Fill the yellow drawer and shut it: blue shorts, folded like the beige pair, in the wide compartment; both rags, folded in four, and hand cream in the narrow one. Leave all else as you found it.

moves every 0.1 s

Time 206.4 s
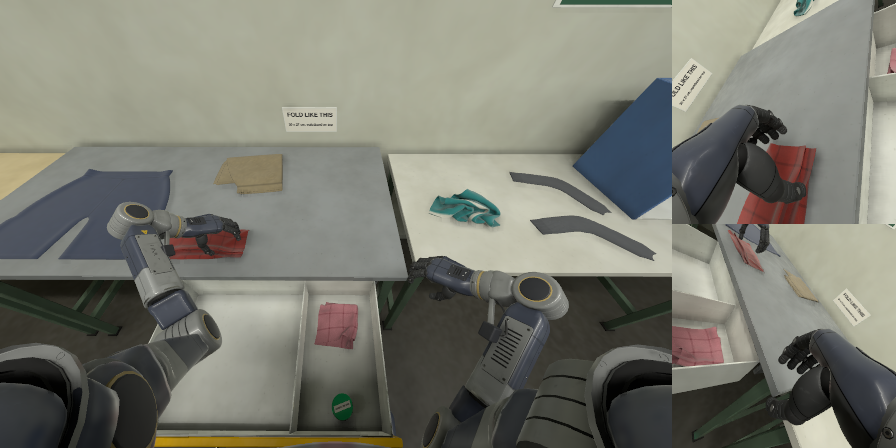C550 R563638313482597517429475565050t515514624i521579625m504579625r487579622l472582610e551633240 L418644352508600506421510440071t515496624i521410625m504410625r487409621l473408608e431622278 E500550

R525495506501509502500t500498500m500502500r500502500e478496541 L512503508499513501500
R524497506501508501500e493497528 L513502507499514502500
R524497506501508500500i499502500l500501500e501498521 L513501506500514502500
R523497506501508500500m500501500r500501500e504498517 L513501507500513501500e493491510
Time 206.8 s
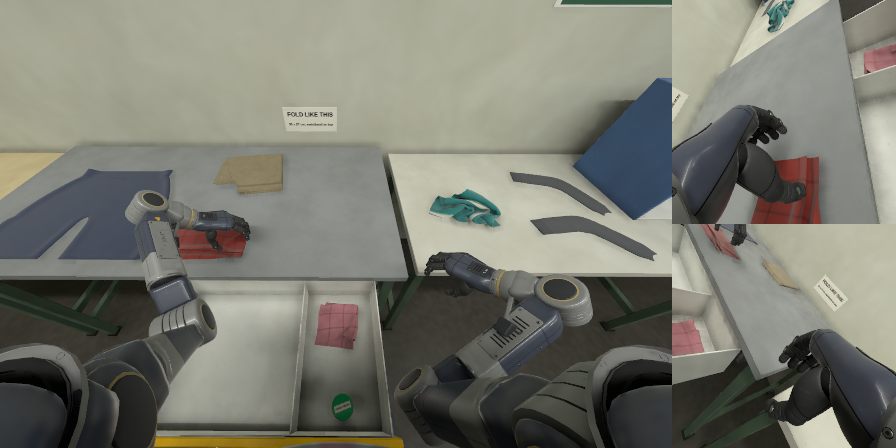C550 R573636316482596521438472574053t515513624i521580625m504581625r487581622l472583610e547632254 L423645355506600503410507458071t515496624i521410625m504410625r487409621l473408608e429618282 E500550

R522497506501508500500t500498500i500502500m500502500r500502500l500502500e505498513 L512502507500513501500e494490511
R520497506501508500500e506498510 L511503507500513502500
R519498507501508500500i500502500r500502500l500502500e506499508 L512502507500514502500
R519498507501508500500i500501500e505499510 L512502506500514501500
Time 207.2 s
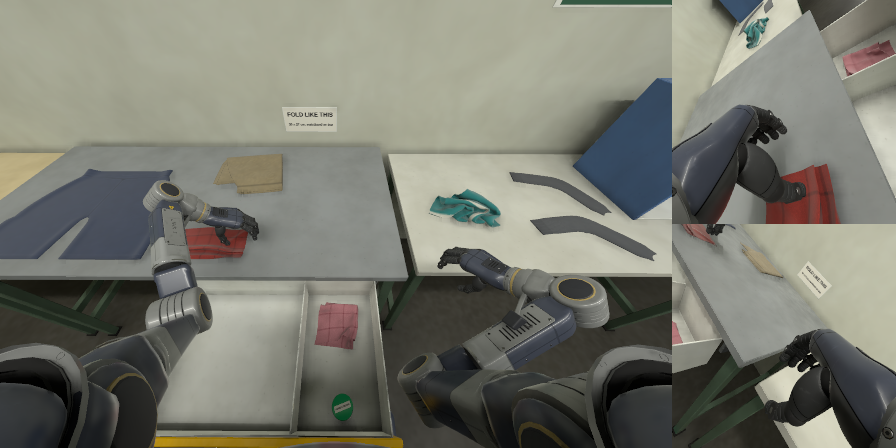C550 R583635319485596525448471580056t514511624i521582625m504583625r487583622l472585610e549631258 L428647359504600502403505477071t515496624i521410625m504410625r487409621l473408608e427614287 E500550

R518498506501508501500t501498500i500501500m500501500 L512502506500513501500
R516498506501508501500i500501500 L510502506499512502500
R514499506501507500500m500502500r500501500l500501500 L509501505499511502500
R510499504501505500500 L507500503500508501500
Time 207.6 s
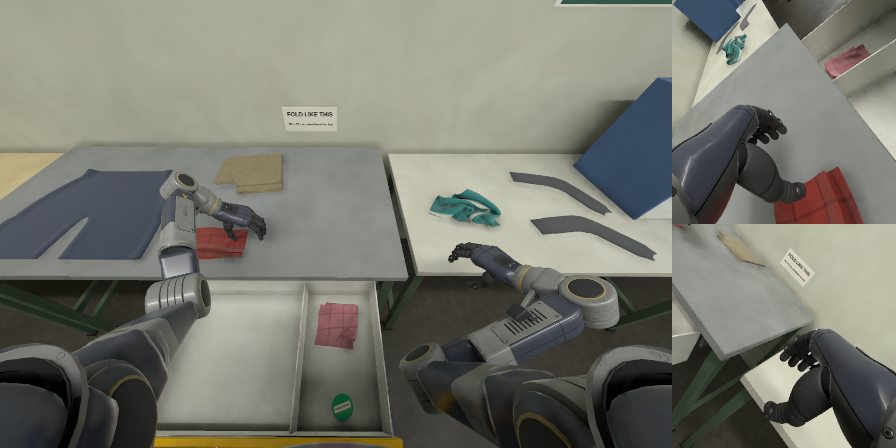C550 R590634322487595527458470585059t515510624i521584625m504584625r487584622l472586610e550630263 L432648361502600500400502495071t515496624i521410625m504410625r487409621l473408608e427608293 E500550

R507499502501503500500 L505500502501506500500
R504499500501502500500 L503500500
R501500500500501500500 L501499499500501500500
R500500499
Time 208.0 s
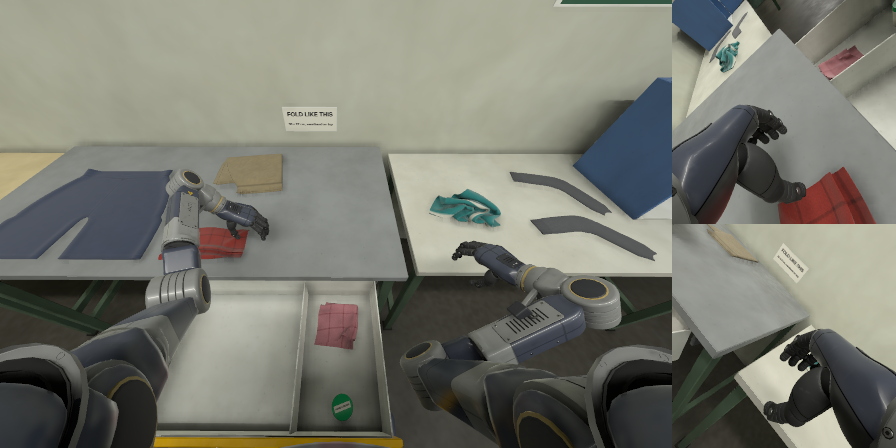C550 R592634323487595528461469587060t515510624i521584625m504585625r487585622l472587610e550630264 L434648362502600500400502501071t515496624i521410625m504410625r487409621l473408608e427607295 E500550

hold
B500501500
B500508500
B500521500
